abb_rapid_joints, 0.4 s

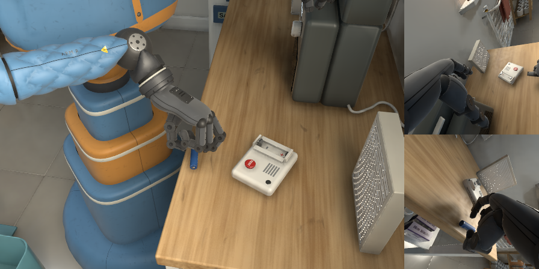R joints 49 17 -96 102 -3 -74 56, 422 8 19, 30 -22 -93, 78 62 11, 15, tips 17 25 107, 26 68 109, 6 44 75, -13 40 67. L joints 30 37 -20 144 34 -115 46, 394 233 267, 0 0 -100, -100 0 0, 96, tips 17 13 122, 29 -106 123, 6 -107 125, -18 -107 121. Torso joints 430. Camera 834 -237 562, -59 38 -72, 56 83 -3
T_ROB_R: MoveAbsJ [49.5,17.3,-95.6,101.9,-2.7,-73.6,56.2], vmax, fine, tool0;
T_ROB_R: g_MoveTo 14.9;
T_ROB_R: Set_thumb [17.5,24.7,107.4];
T_ROB_R: Set_index [25.9,68.4,108.7];
T_ROB_R: Set_middle [5.6,43.9,74.9];
T_ROB_R: Set_ring [-13.1,40.3,66.8];
T_ROB_L: MoveAbsJ [30.4,37.5,-19.9,144.1,34.1,-115.0,46.0], vmax, fine, tool0;
T_ROB_L: g_MoveTo 96.0;
T_ROB_L: Set_thumb [16.9,12.7,122.0];
T_ROB_L: Set_index [29.1,-106.0,123.5];
T_ROB_L: Set_middle [5.6,-106.9,124.6];
T_ROB_L: Set_ring [-18.0,-107.0,121.0];
Set_torso [430.1];

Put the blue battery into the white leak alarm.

T_ROB_R: MoveAbsJ [48.6,17.0,-95.9,100.0,-3.8,-72.1,56.6], vmax, fine, tool0;
T_ROB_R: g_MoveTo 15.3;
T_ROB_R: Set_thumb [17.5,24.1,107.5];
T_ROB_R: Set_index [26.5,68.4,108.7];
T_ROB_R: Set_middle [5.6,43.9,75.0];
T_ROB_R: Set_ring [-13.2,40.6,67.0];
